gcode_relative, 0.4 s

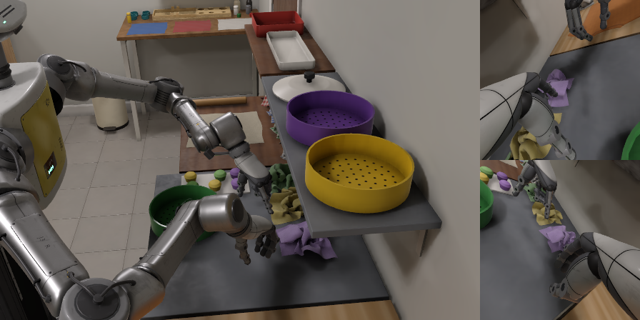R 611 -181 103, 0 0 -100, 77 64 0, 30, tips 15 28 134, 25 74 135, 6 74 135, -11 74 131. L 638 55 83, 0 0 -100, -70 71 0, 73, tips 9 9 133, 16 -112 134, 7 -47 84, -11 -43 72. Base. Camera 524 -1027 919, 6 84 -54, 100 -9 -3

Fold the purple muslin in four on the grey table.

T1 G91 G1 X0.0 Y0.0 Z0.0 A0.0 B0.0 C0.0 S29.7
T2 G91 G1 X17.0 Y-16.0 Z-4.5 A0.0 B0.1 C7.9 S60.4
T2 M100 (thumb) 1.7 -9.0 1.2
T2 M100 (index) 0.1 12.7 1.2
T2 M100 (ring) -0.2 -0.8 -1.1
